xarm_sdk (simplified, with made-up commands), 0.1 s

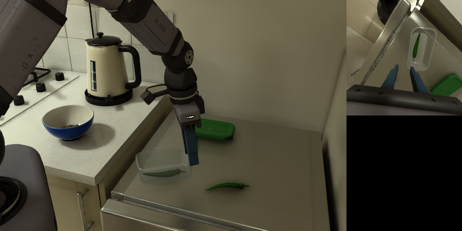R 510 127 100, 14 -4 -99, 28 96 0, 41. Camera 159 -477 598, 39 79 -48, 90 -44 0
arm.set_servo_cartesian([509.7, 127.2, 100.0, 179.8, 8.4, 163.8])
arm.set_gripper_position(272)

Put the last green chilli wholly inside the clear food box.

arm.set_servo_cartesian([546.0, 94.7, 80.5, 180.0, 3.8, 163.8])
arm.set_gripper_position(292)
